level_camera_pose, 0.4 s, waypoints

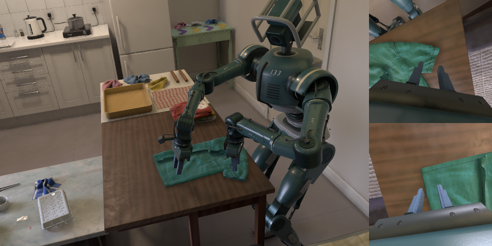R -99 808 1093, -24 97 -2, -30 -5 95, 34. L 144 807 1090, 1 100 5, -36 5 -93, 36. Base. Camera 1656, -4 48 88, 100 9 0
R475702523476597498470495595034 L536702523501600505464505407036 B500500500

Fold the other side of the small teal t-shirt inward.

R472714521478598498469495595034 L535714523502600505460505408036
